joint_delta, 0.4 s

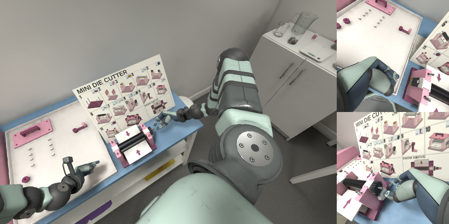R joints 94 56 -2 101 -58 -3 -19, 397 -269 82, 8 89 -45, 96 -19 -21, 6, tips 13 26 105, 13 52 106, 5 37 62, -9 34 55. L joints 110 4 13 116 -14 31 54, 436 26 97, 1 -84 -54, -68 -41 61, 0, tips 18 -37 67, 15 -40 104, 5 -36 63, -9 -34 56. Torso joints 839. Base. Head -45 56. Camera 105 -52 740, 39 -39 -83, -71 -71 0

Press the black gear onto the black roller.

R500500500501500501499501t500499500i500500500m499500500r500500500 L449477554451540509605500t500500500i500499501m500500500r500500500 B500500500
